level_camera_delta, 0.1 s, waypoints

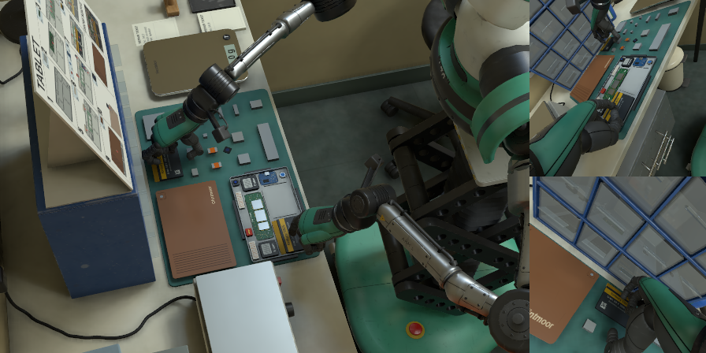R -172 1353 994, -1 100 -1, -97 -1 -25, 34, tips 15 13 110, 15 82 110, 6 43 74, -10 40 66, -21 39 60. L 127 1341 790, 13 99 -4, 95 -13 -28, 0, tips 32 -78 94, 28 -110 121, 5 -41 64, -10 -38 59, -22 -37 55. Base. Camera 1370, 1 82 58, 100 -1 0

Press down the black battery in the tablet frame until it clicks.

R509504503501500499500t499500500i500498500m500501499r500500499l500500500 L499504500499500499500t501501500i500499500m500500500r500501500l501500500 B500500500
